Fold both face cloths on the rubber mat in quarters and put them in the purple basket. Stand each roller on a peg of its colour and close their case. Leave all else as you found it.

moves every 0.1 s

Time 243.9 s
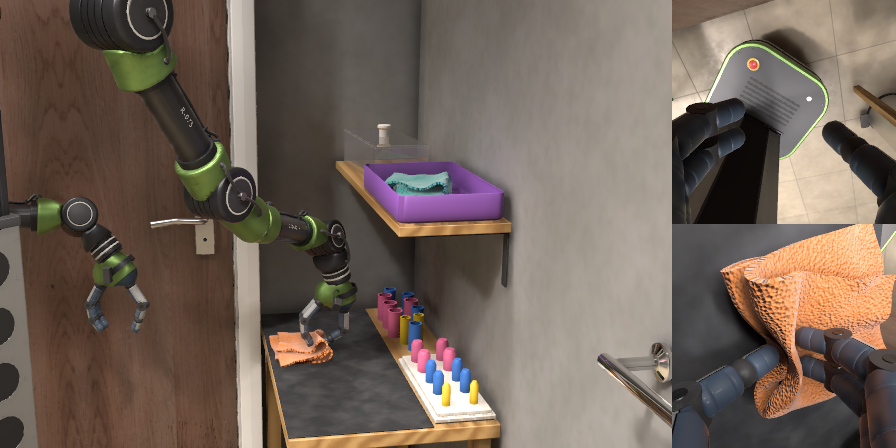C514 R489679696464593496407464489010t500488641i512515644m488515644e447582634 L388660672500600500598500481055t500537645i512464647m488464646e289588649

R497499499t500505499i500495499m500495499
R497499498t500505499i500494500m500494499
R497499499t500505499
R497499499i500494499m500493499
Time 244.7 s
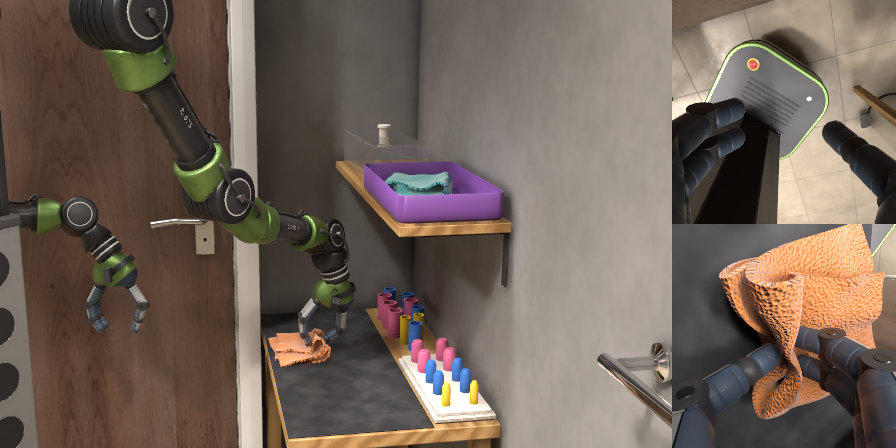C514 R488678696463593496408463490006t500490643i512513645m488514646e446583634 L388660672500600500598500481055t500537645i512464647m488464646e289588649

Rt500508497
Rt500509497i500492497m500491497
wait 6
R498498499i500491497
R498495499500500499500
R497491499500500498500
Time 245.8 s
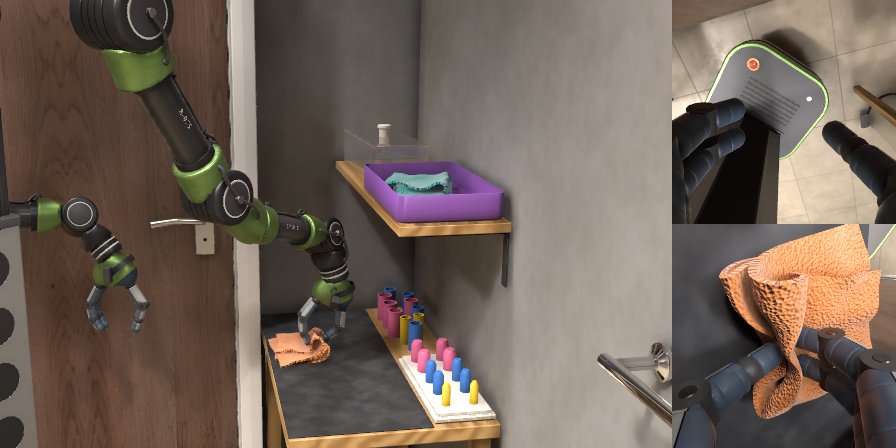C514 R488677696463593496408463489006t500490643i512513646m488514646e445584633 L388660672500600500598500481055t500537645i512464647m488464646e289588649

R496487498500501496500t500509496m500490496
R494482498501501495500
R494479498501501494500
R494477498501501493500
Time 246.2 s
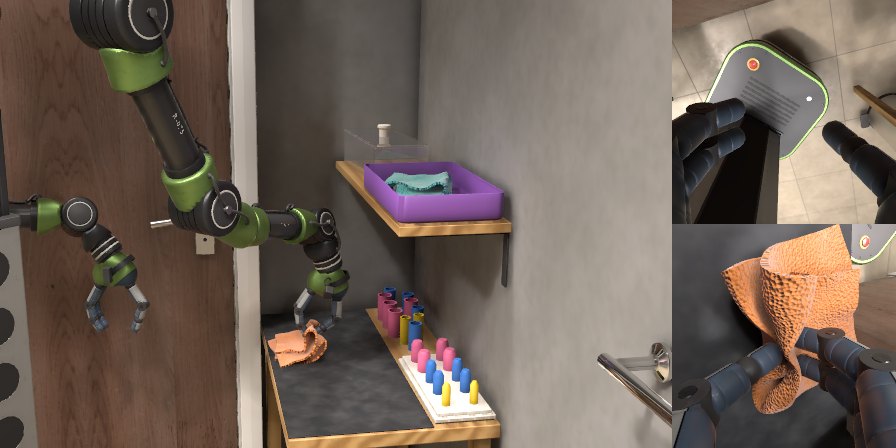C514 R486671696469595497405469490005t500490643i512513646m488513646e440587628 L387660672500600500598500481055t500537645i512464647m488464646e289588649

R494477497501501493500
R494477497501501493500
R494477497500501493500
R495478497500501493500
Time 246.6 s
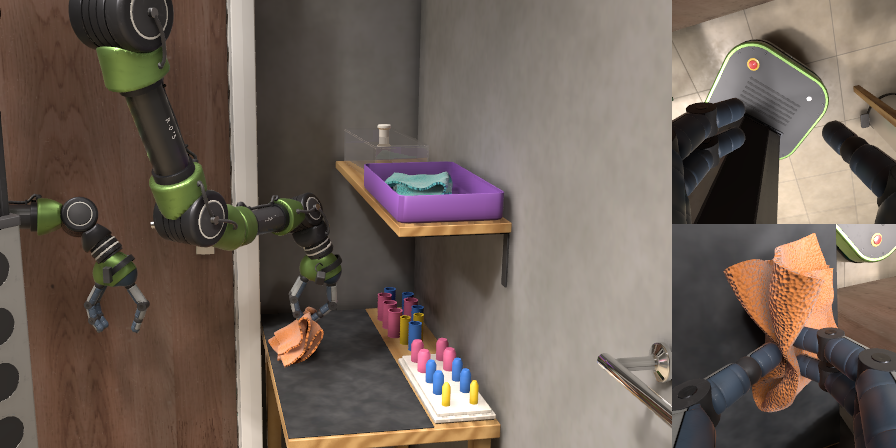C514 R485664695478597498403478491005t500490643i512512646m488513646e435591623 L387660672500600500598500481055t500537645i512464647m488464646e290588649

R494478496500500493500
R495478495501500493500
R495478494501500493500
R495478493501501492500
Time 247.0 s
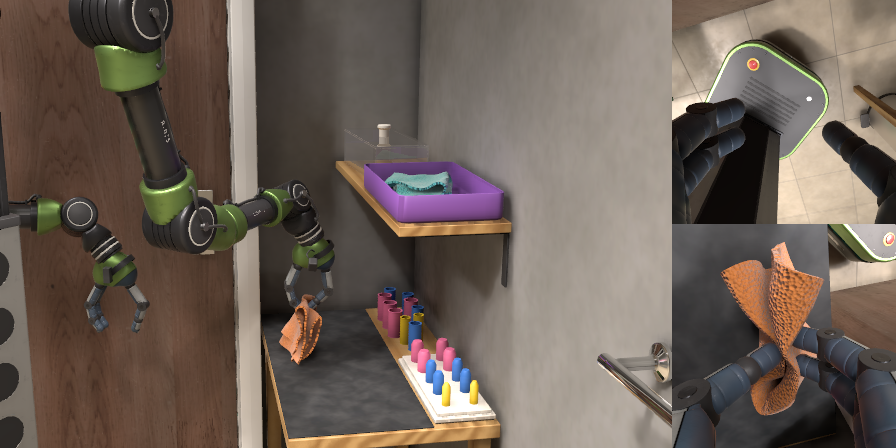C514 R483656694486599499401486491005t500490644i512512645m488513646e431593619 L387660672500600500598500481055t500537645i512464647m488464646e290588649

R495478492500501492500
R496480493500501493500m500491497
R496482493500500494500
R497486495500500496500
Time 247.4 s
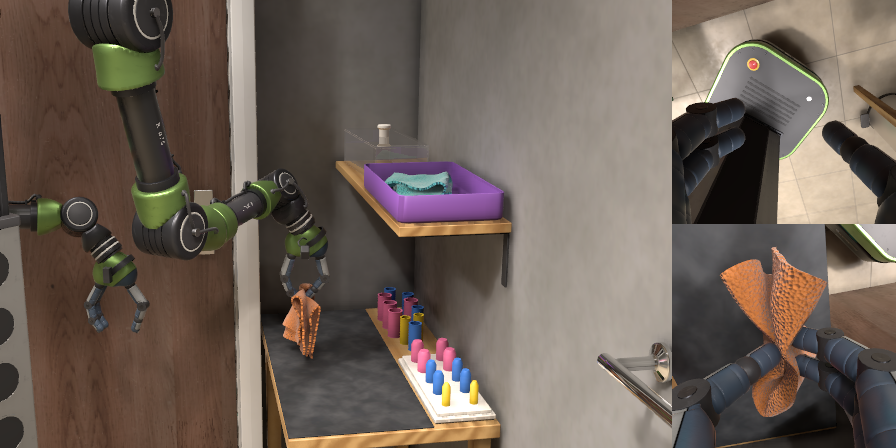C514 R482650691494600500400494492005t500489644i512512645m488513646e427594615 L387660672500600500598500481055t500537645i512464647m488464646e290588649

R498491496500500497500
hold
hold
hold
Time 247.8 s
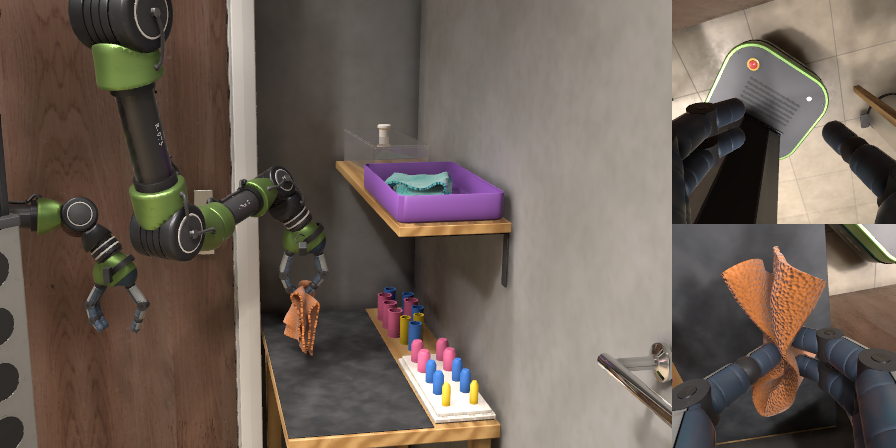C514 R482648691496600499400496492005t500489644i512512645m488513646e426595613 L388660672500600500598500481055t500537645i512464647m488464646e290588649

R499499499
hold
hold
hold
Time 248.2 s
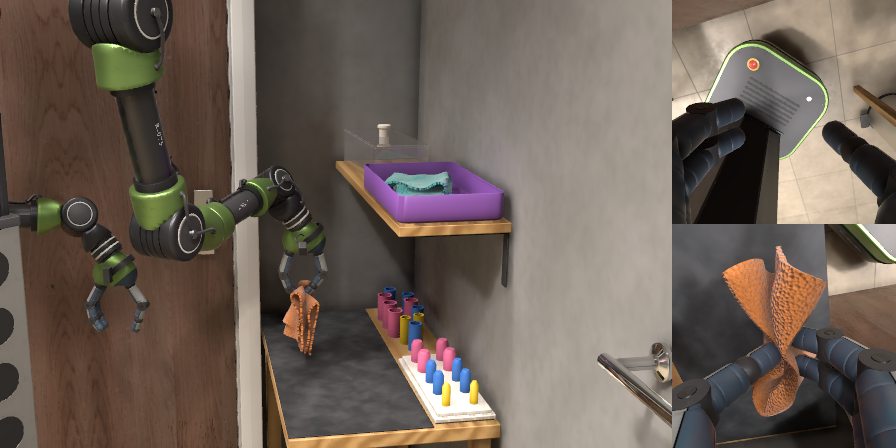C514 R482648691496600499400496492005t500489644i512512645m488513646e426595613 L388660672500600500598500481055t500537645i512464647m488464646e290588649

hold
hold
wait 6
R500499499
R500495499e500496500 L500496499e500496500
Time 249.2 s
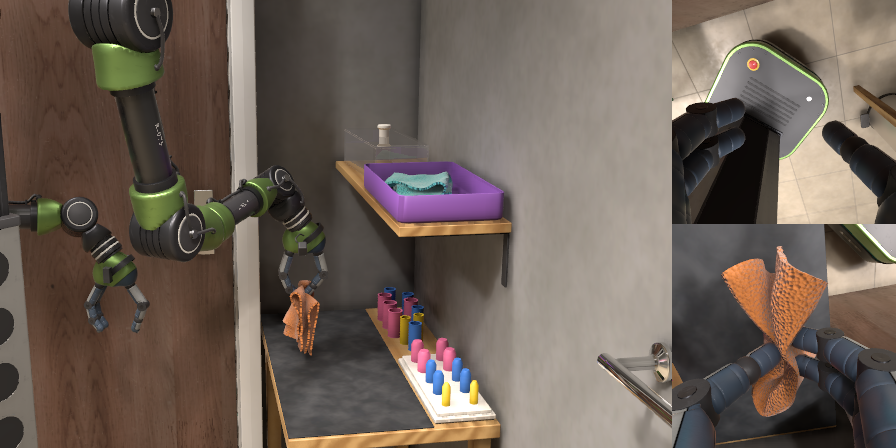C514 R482648691496600499400496492005t500489644i512512645m488513646e426595613 L387660672500600500598500481055t500537645i512464647m488464646e290588649

R500488499e500489500 L500489499e500489500
R500480499e500481500 L500480499e500481500
R499472499e500476501 L499472499e500476500
R499467499e500474501 L499467499e499474499
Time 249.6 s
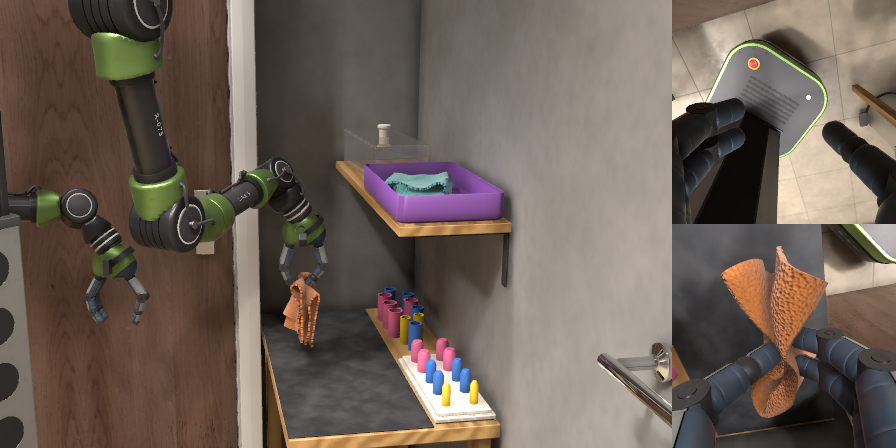C514 R482642691496600500400496492005t500489644i512512645m488513646e426590613 L388654672500600500598500481055t500537645i512464647m488464646e289583649

R499469499e500474501 L499469499e500474499
R500472499e500474501 L500472500e500474500
R500473499e500474501 L500474500e501474500
R500473500e500473501 L500474500e501474500
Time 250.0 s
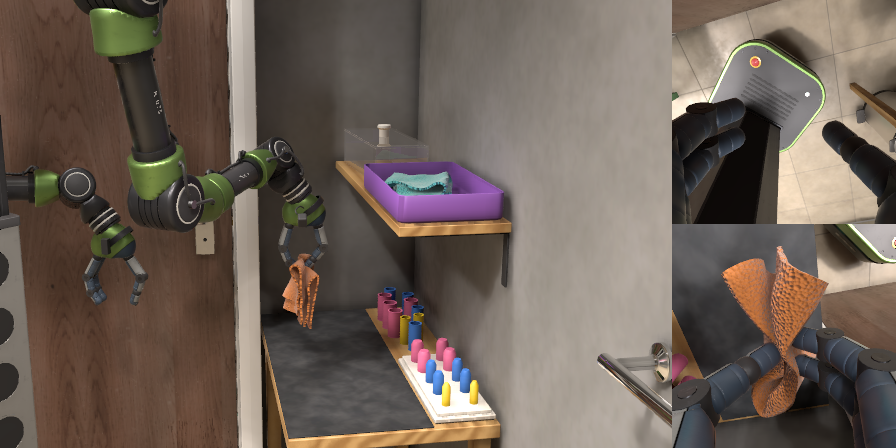C514 R482632691496600499400496492005t500489644i512512645m488513646e426581613 L388644672500600500598500481055t500537645i512464647m488464646e289574648

R500474500e500473501 L499474499e500474500
R500474499e500474500 L499474499e500474500
R499476499e500474500 L499476499e500474500
R499480499e500474500 L500481499e501475501
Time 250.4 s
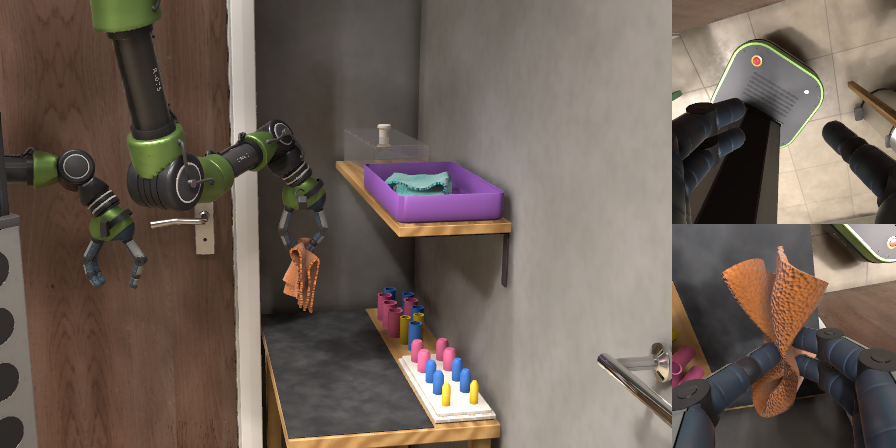C514 R482623691496600499400496492005t500489644i512512645m488513646e426572613 L387635672500600500598500481055t500537645i512464647m488464646e289565648

R499488499 L500489499
hold
hold
hold
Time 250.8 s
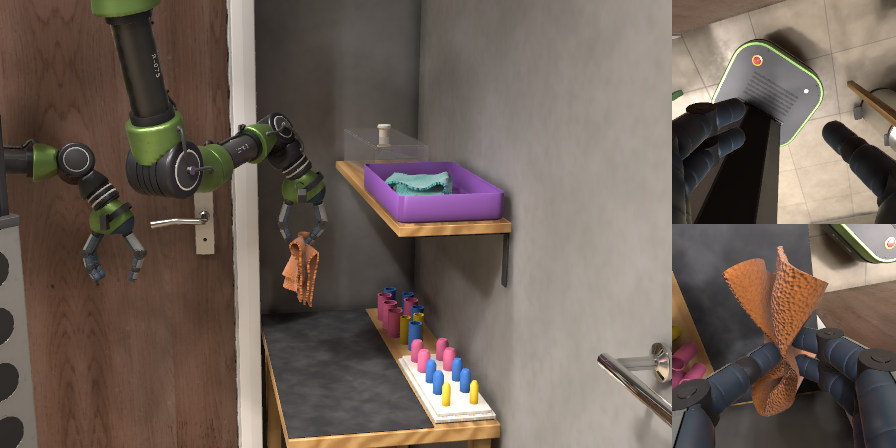C514 R482621691496600499400496492005t500489644i512512645m488513646e426567613 L388633672500600500598500481055t500537645i512464647m488464646e290561649

hold
hold
hold
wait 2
R500497498
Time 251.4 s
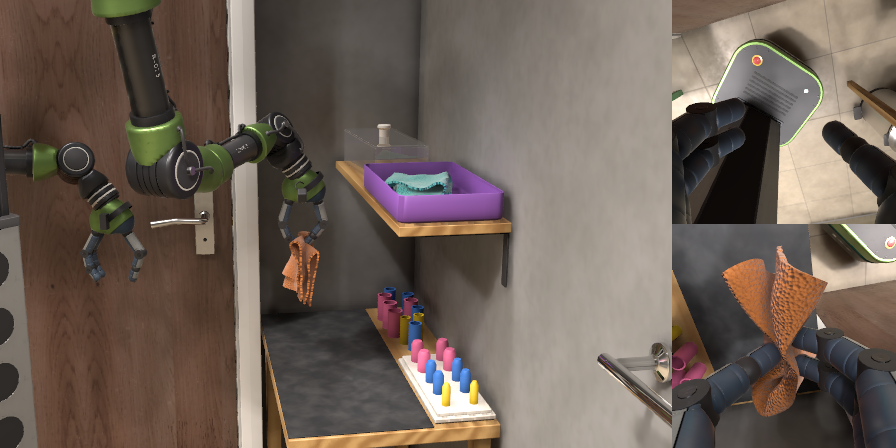C514 R482621691496600499400496492005t500489644i512512645m488513646e426568613 L388633672500600500598500481055t500537645i512464647m488464646e290561649

R501495496
R502490493500501499500
R503485490
R504479486500502498500
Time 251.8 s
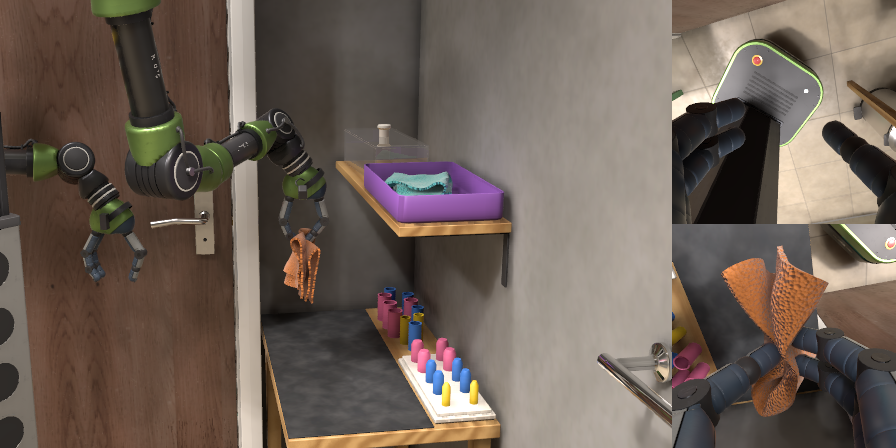C514 R482618689497600499400497493005t500489644i512512645m488513646e426568612 L388633672500600500598500481055t500537645i512464647m488464646e290561649

R505474483500502498500
R506470480500502498500
R507467479501502497500
R508466477
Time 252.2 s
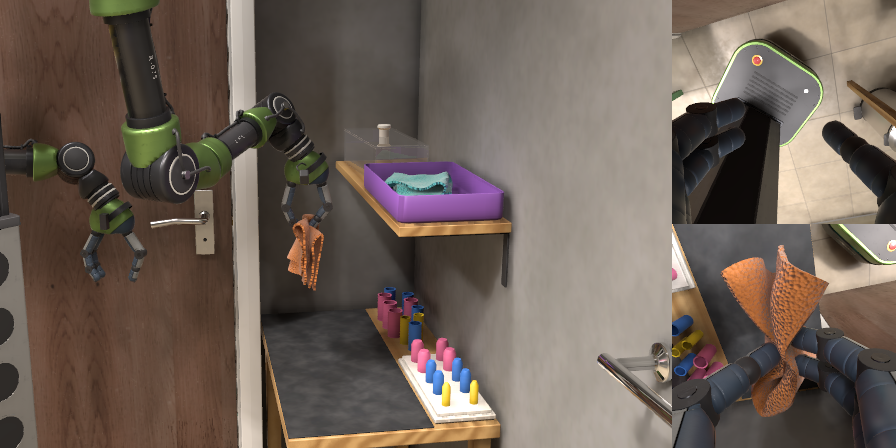C514 R485608683499600500400499495005t500489644i512512645m488513646e425568609 L388632672500600500598500481055t500537645i512464647m488464646e290561649

R509465476500502497500
R509465477500501497500
R509465477500502497500
R509466476500501497500
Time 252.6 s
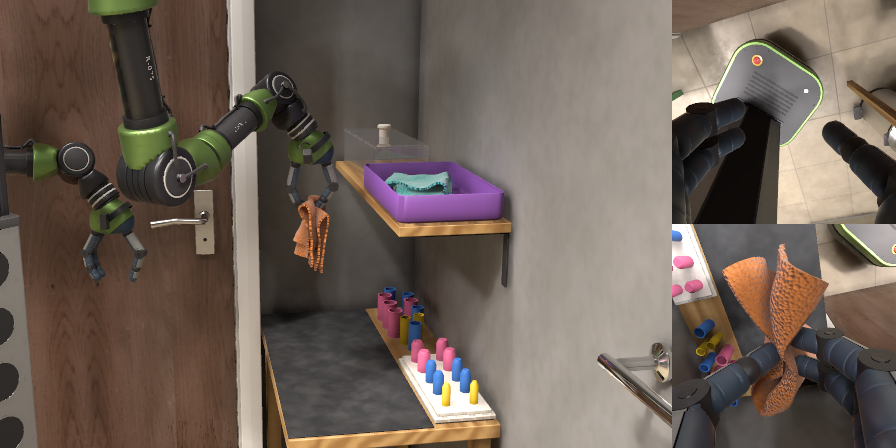C514 R488597675503600501400503497005t500489644i512511645m488512646e424569606 L388633672500600500598500481055t500537645i512464647m488464646e290561649

R509466476500501497500
R509466475500501497500
R509466476
R509466475500501498500
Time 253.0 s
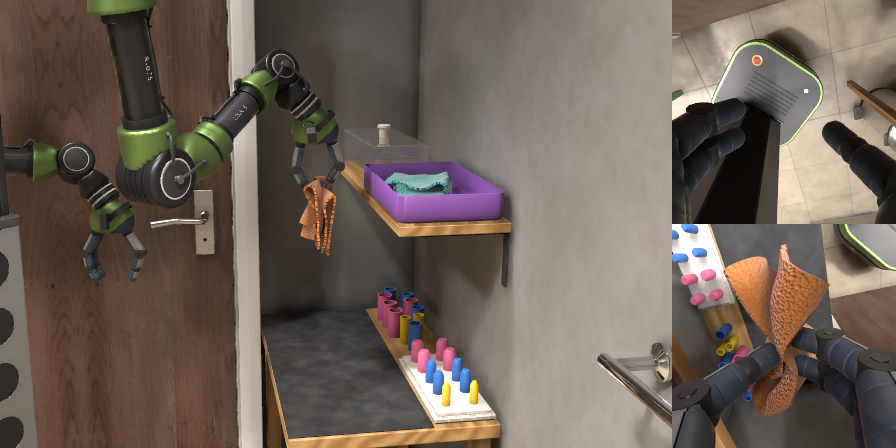C514 R491585667506600501400506498005t500489644i512511645m488512645e424569605 L388632672500600500598500481055t500537645i512464647m488464646e290561649

R510466476500501497500
R510467475500501497500
R510467475500501497500
R510467475500501497500
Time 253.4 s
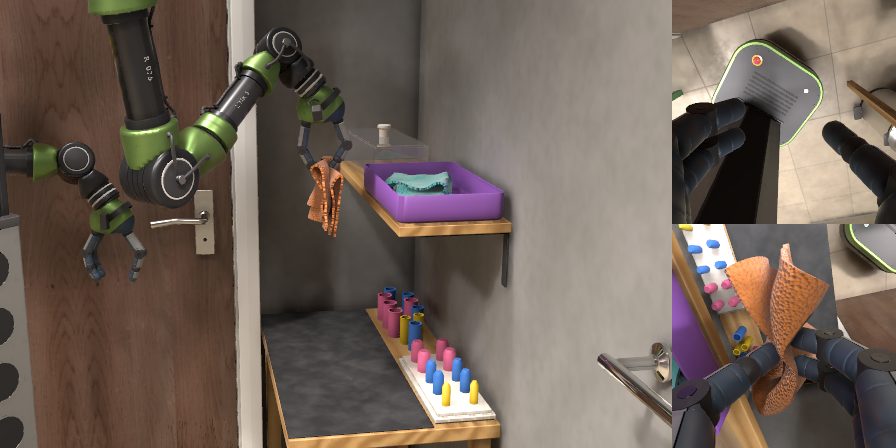C514 R495574659509600502400509499005t500489644i512511645m488512645e425569605 L388632672500600500598500481055t500537645i512464647m488464646e290561649

R511467475
R511468474500501497500
R512468475
R513468475501500497500
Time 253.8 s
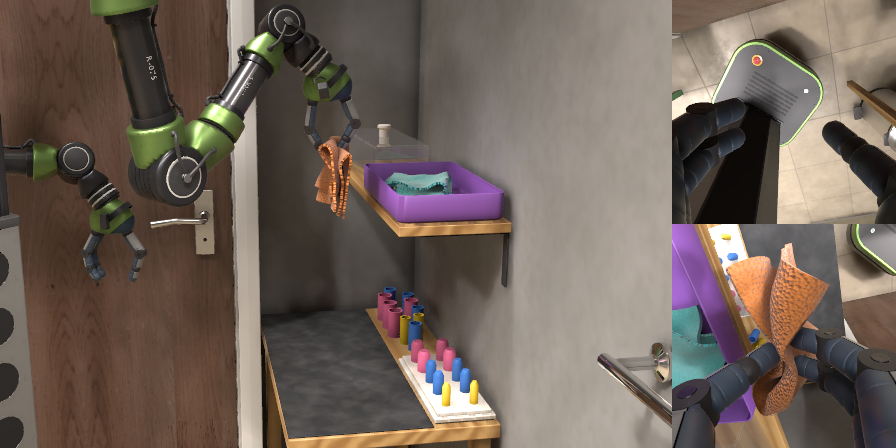C514 R499563651512599502401512500005t500489644i512511645m488512645e429568606 L388632672500600500598500481055t500537645i512464647m488464646e290561649

R515468475
R517469476500500497500
R518470477
R520470478500500497500
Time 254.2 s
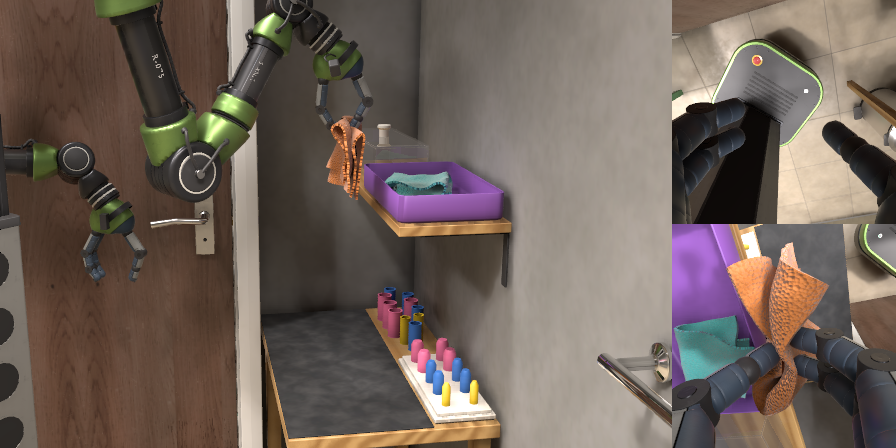C514 R505552643515599502401515500005t500489644i512511645m488512645e436567609 L388632672500600500598500481055t500537645i512464647m488464646e290561649

R523472479
R528478481
R532484483
R534491487
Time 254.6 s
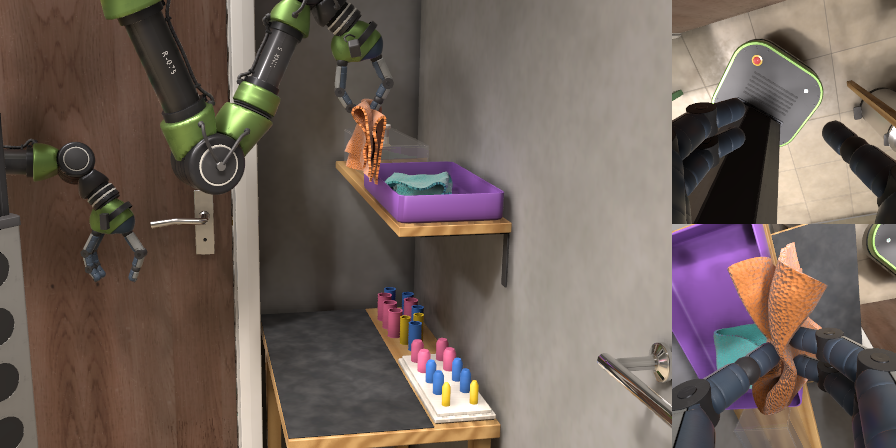C514 R514544636516599503401516500005t500489644i512511645m488512645e446564611 L388632672500600500598500481055t500537645i512464647m488464646e290561649

R535496490499499501500
R532500494499498503500
R528501496499498503500
R522501498500498503500
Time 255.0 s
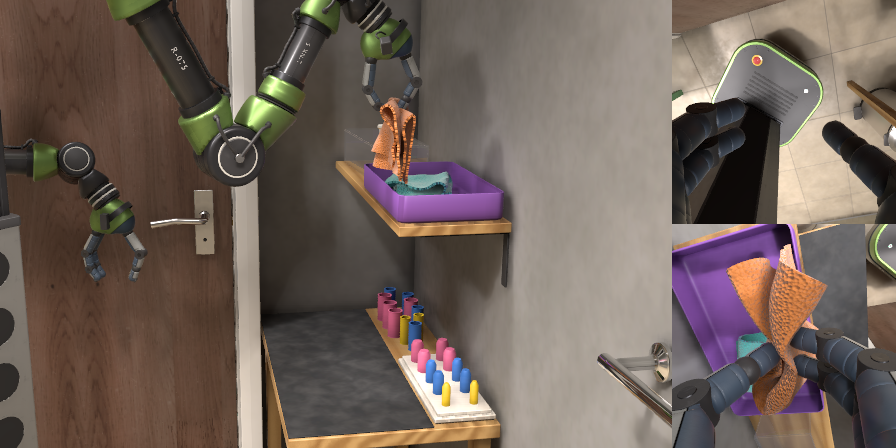C514 R526544634513599502401513498005t500489644i512511645m488512645e454560611 L388632672500600500598500481055t500537645i512464647m488464646e290561649

R517501499500499502500
R512501500
R507500500
R503499500500500500500
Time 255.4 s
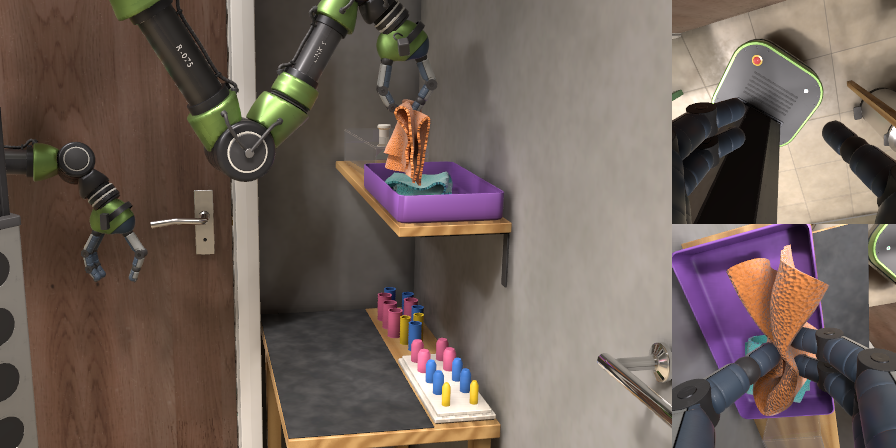C514 R531545633511599502401511497005t500489644i512511645m488512645e458558611 L388632672500600500598500481055t500537645i512464647m488464646e290561649

hold
hold
hold
hold
R499501499
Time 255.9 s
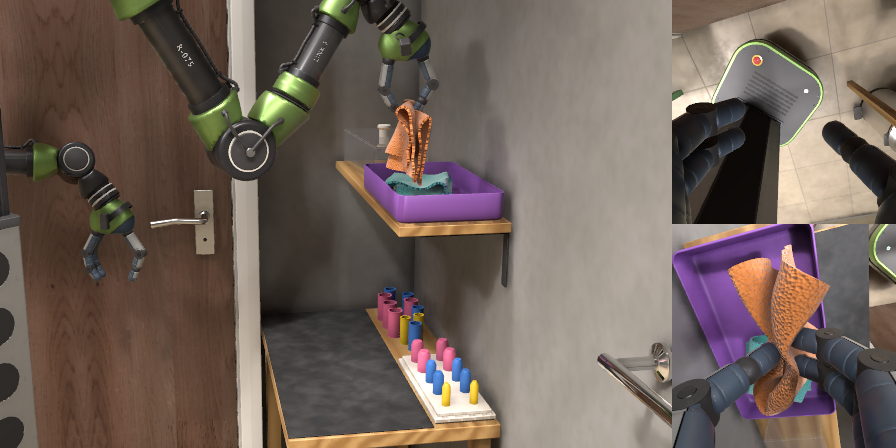C514 R531545634511599502401511497005t500489644i512511645m488512645e458558611 L388632672500600500598500481055t500537645i512464647m488464646e290561649

R499503499
R499507498500500501500
R500510497
R501513497500500502500
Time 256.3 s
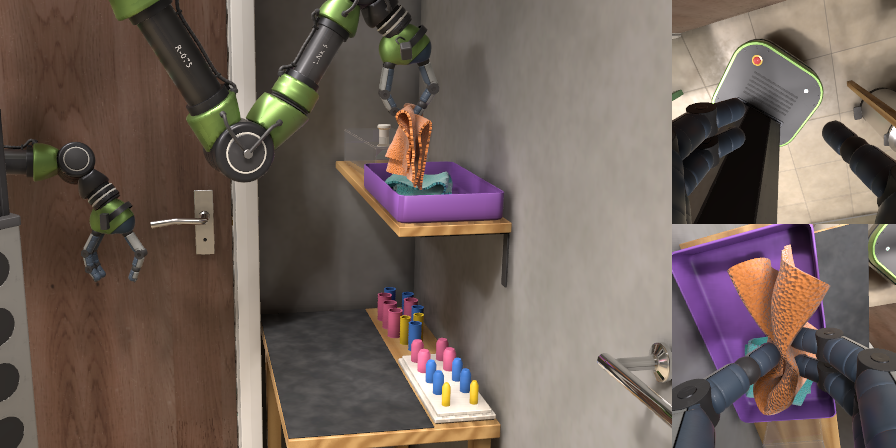C514 R532547633510600502401510497005t500489644i512511645m488512645e457559611 L388632672500600500598500481055t500537645i512464647m488464646e290561649

R502515497
R503516497499500502500
R504517498
R504517499500500502500
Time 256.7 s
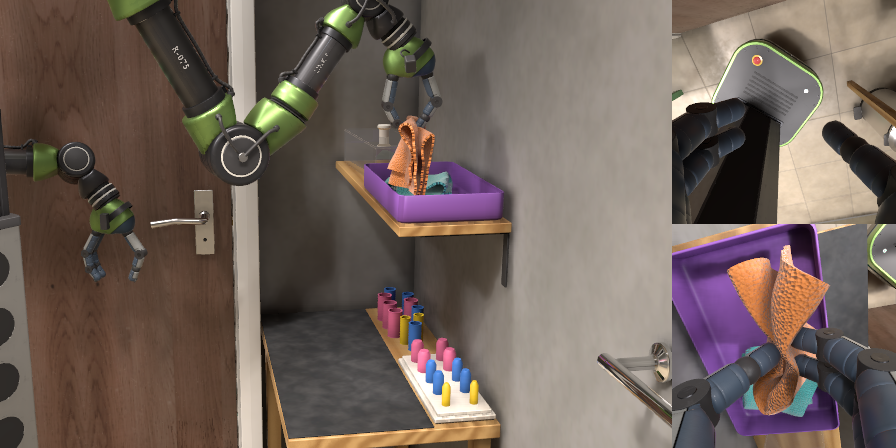C514 R533552632508600501400508497005t500489644i512511645m488512646e455560609 L388632672500600500598500481055t500537645i512464647m488464646e290561649

R505517500
R507515500500500501500
R508515500
R510514501
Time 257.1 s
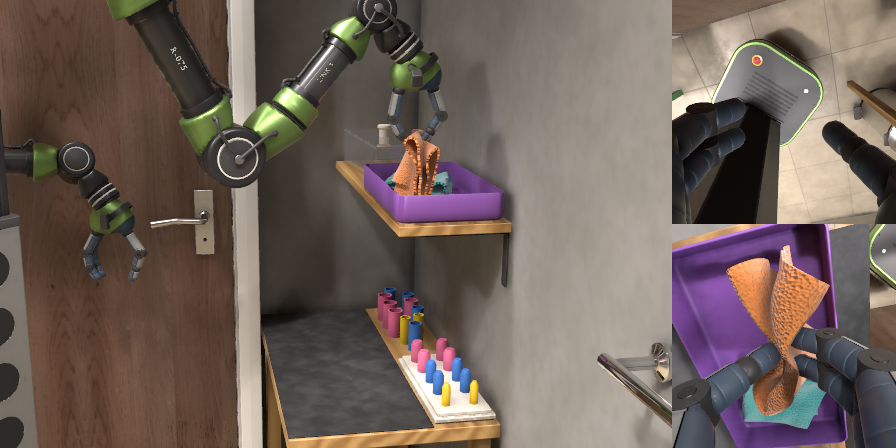C514 R536558633506600501400506497005t500489644i512511645m488512646e454561608 L388632672500600500598500481055t500537645i512464647m488464646e290561649

R510514501
R510513501500499500500
R510513501
R511512501
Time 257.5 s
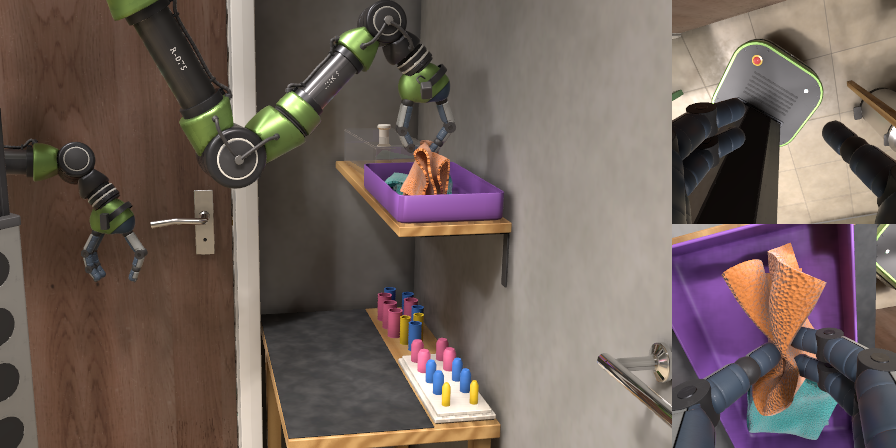C514 R539563633505600501400505496005t500489644i512511645m488512646e454561608 L388632672500600500598500481055t500537645i512464647m488464646e290561649

R512512501
R512512502500499500500
R512512502
R511512502
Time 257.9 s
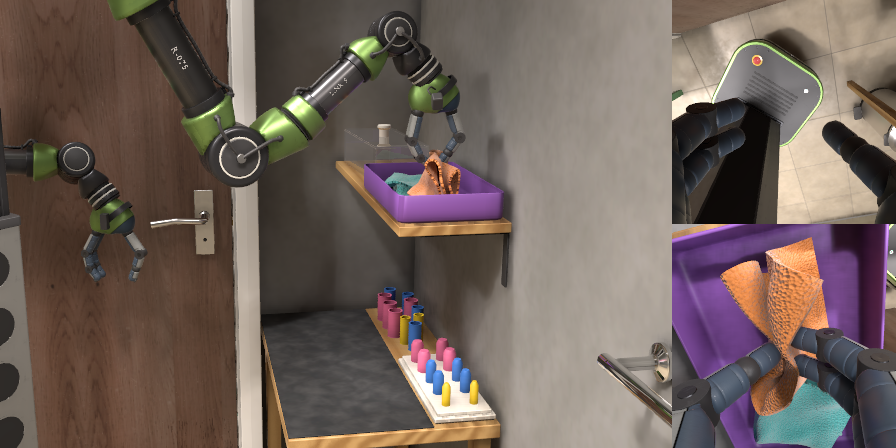C514 R544568634505600501400505495005t500489644i512511645m488512646e456560608 L388632672500600500598500481055t500537645i512464647m488464646e290561649

R511512502
R511512502
R511512502
R511512501
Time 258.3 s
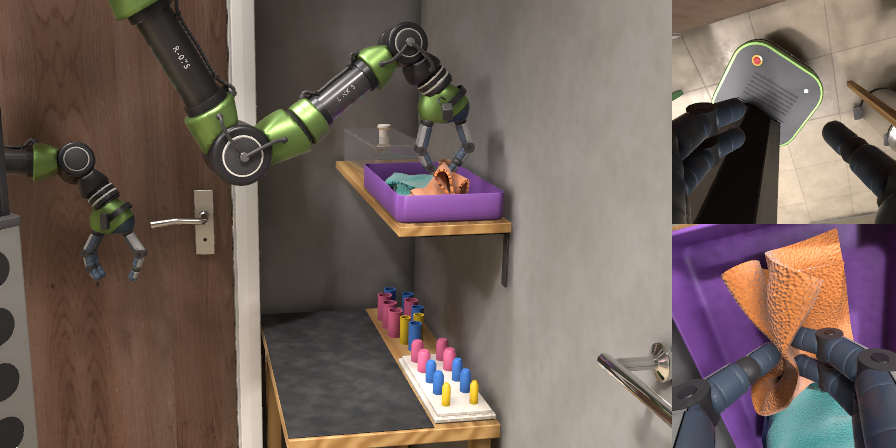C514 R548572635505600501400505495005t500489644i512511645m488512646e457559608 L388632672500600500598500481055t500537645i512464647m488464646e290561649

R511513501
R510513501
R509514501
R508513501
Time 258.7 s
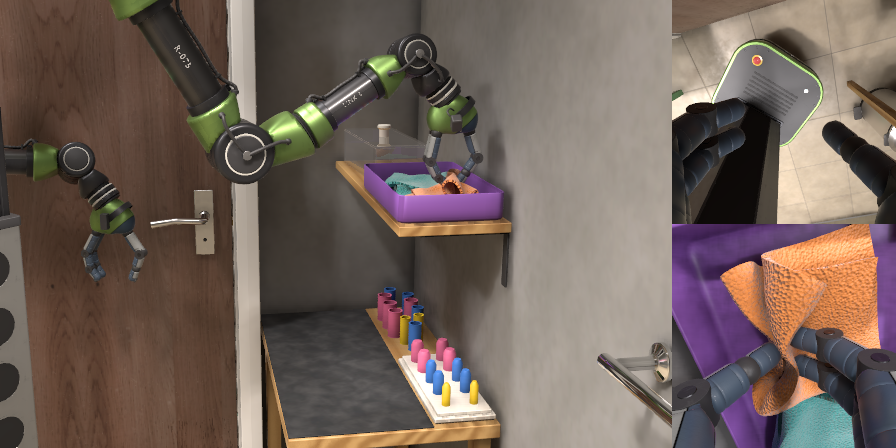C514 R552577635505600501400505495005t500489644i512511645m488512646e458559608 L388632672500600500598500481055t500537645i512464647m488464646e290561649

R506512501
R504509501
R502506500
hold
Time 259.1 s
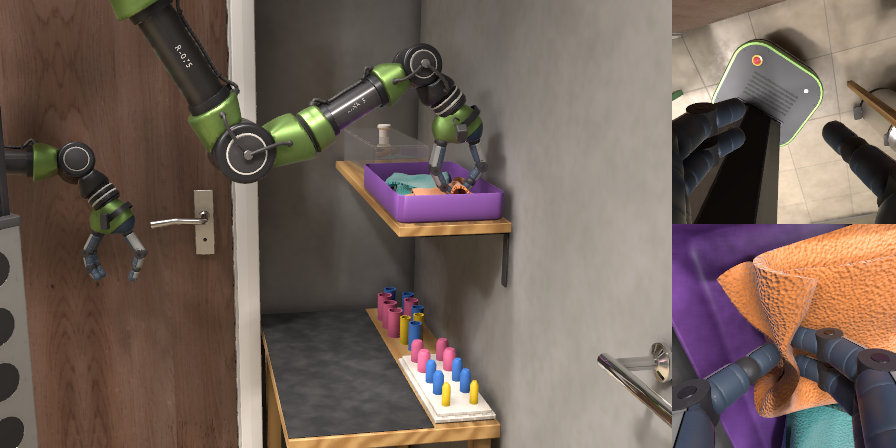C514 R555581635505600501400505495005t500489644i512511645m488512646e458559608 L388632672500600500598500481055t500537645i512464647m488464646e290561649

hold
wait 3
Rt500507497i500495498m500494498
Rt500498500i500502500m500501500
R498499499t500494501i500505501m500504501
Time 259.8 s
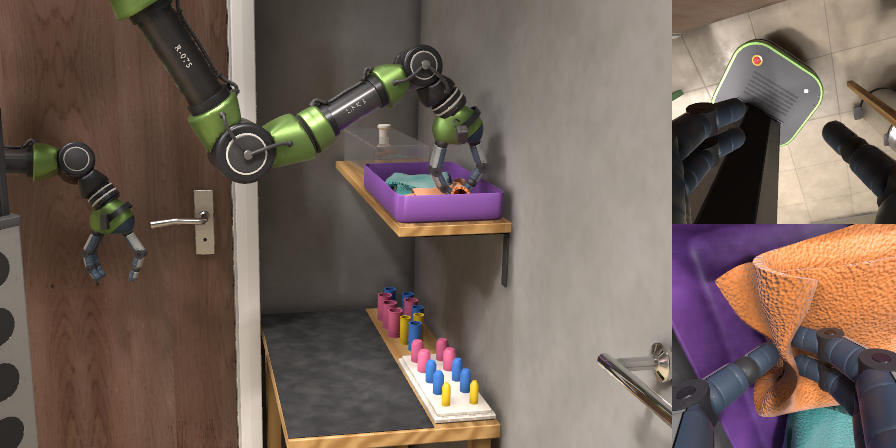C514 R555581635505600501400505495009t500487644i512513645m488513646e458559608 L388632672500600500598500481055t500537645i512464647m488464646e290561649

R497499499500500499500t500491501i500508501m500507501
Rt500491501i500508501m500507501
Rt500493501m500507501
R497499500500500499500i500504500m500506500
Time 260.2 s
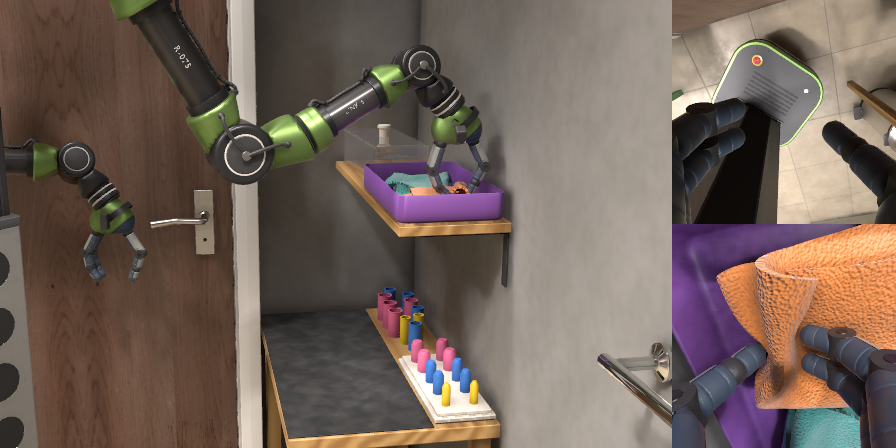C514 R554581635506600501400506495026t500477646i512520646m488520647e458559608 L388632672500600500598500481055t500537645i512464647m488464646e290561649

Rt500496500i500505500m500508500
R497500499501500499500m500507500
R497499499t500496500i500505501m500508500
R497499499500500499500t500497500m500507500
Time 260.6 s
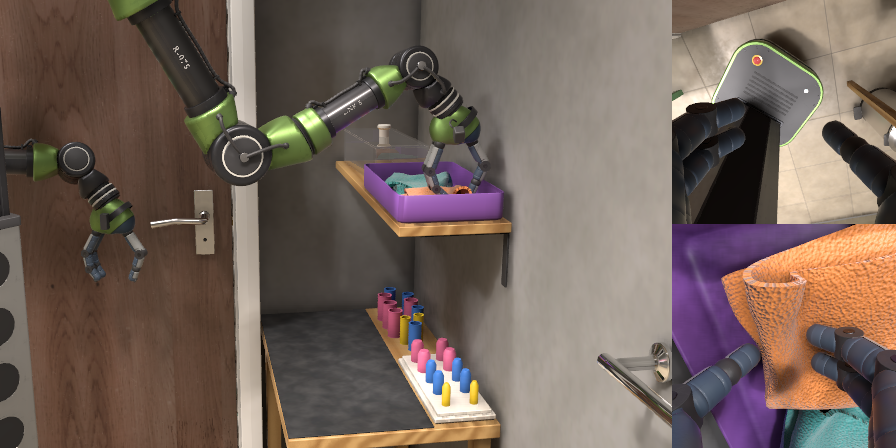C514 R554581635507600501400507495036t500473646i512525647m488528647e457560608 L388632672500600500598500481055t500537645i512464647m488464646e290561649

R497499499500500499500i500504500
R497497499500500498500i500503500
R497493499t500499500i500503500
R497486499500500497500m500501500
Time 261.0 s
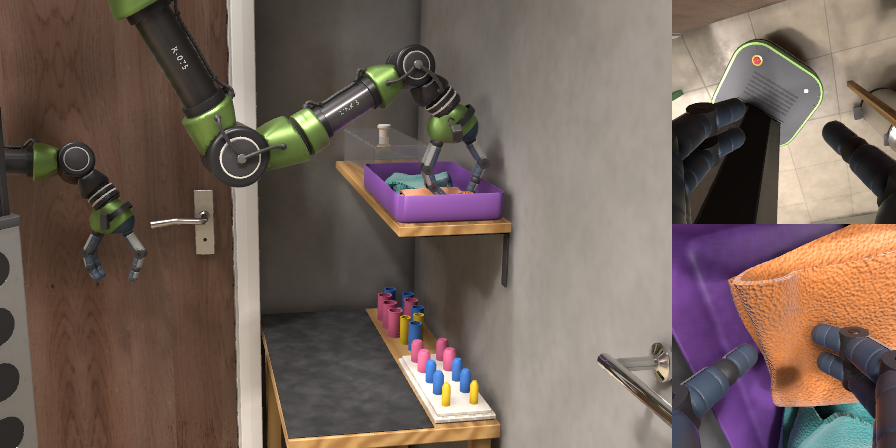C514 R553580635508600501400509495041t500472646i512528647m488531646e456560607 L388632672500600500598500481055t500537645i512464647m488464646e290561649

R496480499501500497500t500499500m500499500
R495476499501500496500i500500499m500497500
R494475499501501496500t500499500i500499500
R493474500501503496500i500499500
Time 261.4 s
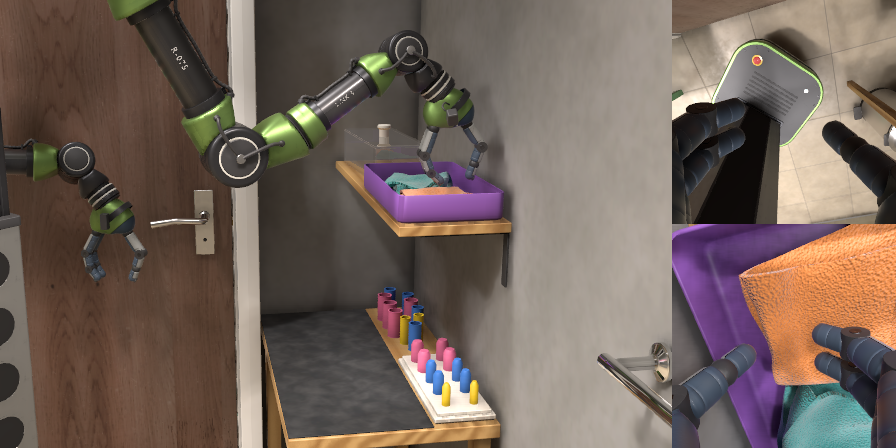C514 R552573635513599502401513496040t500471646i512528646m488529646e455560608 L388632672500600500598500481055t500537645i512464647m488464646e290561649

R492474500501505497500t500499500i500501500
R490475500501506497500i500501500
R489476500502508498500t500498500i500502500m500501500
R488476500502510499500
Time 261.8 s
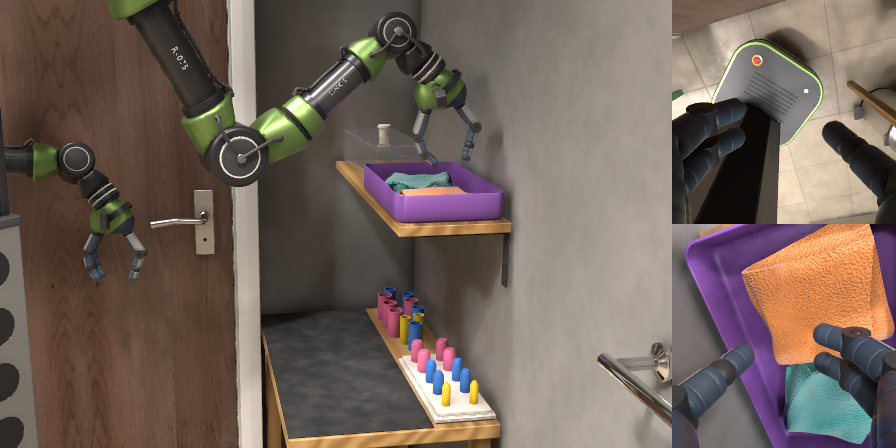C514 R549564635517599503401516504042t500469646i512529646m488529646e455560608 L388632672500600500598500481055t500537645i512464647m488464646e290561649

R487476500502511500500t500498500i500502500m500502500
R485477501502513500500
R483479501502514500500t500498500i500503500m500503500
R482481501503517500500t500498500
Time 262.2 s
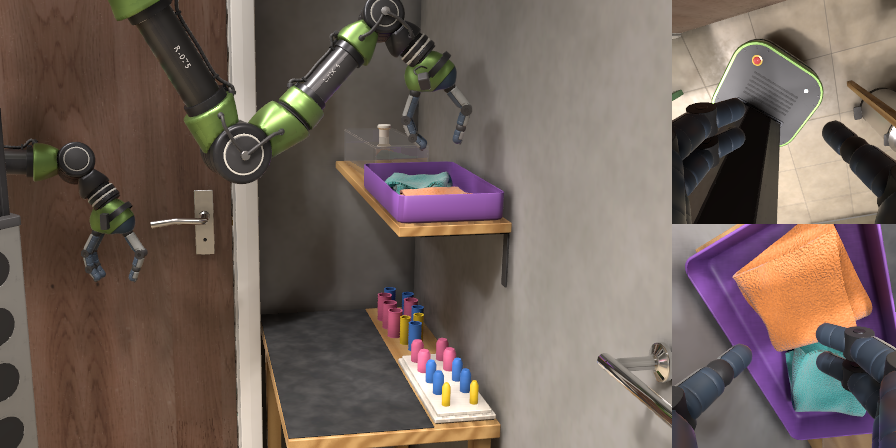C514 R544557636517598503403516519046t500468646i512531646m488531646e456559611 L388632672500600500598500481055t500537645i512464647m488464646e290561649

R482484501503518501500t500497500i500503500m500503500
R483488501503518501500t500498500
R485492501502516501500
R488495501502512500500t500499500
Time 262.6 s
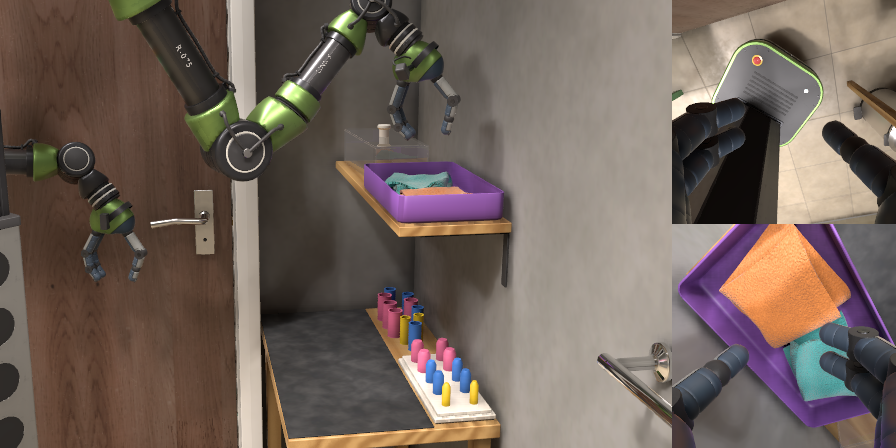C514 R539553636517598503409515539050t500466646i512533646m488533646e456559613 L388632672500600500598500481055t500537645i512464647m488464646e290561649

R492497500501508500500
R495499499
hold
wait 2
R498499498501502500500
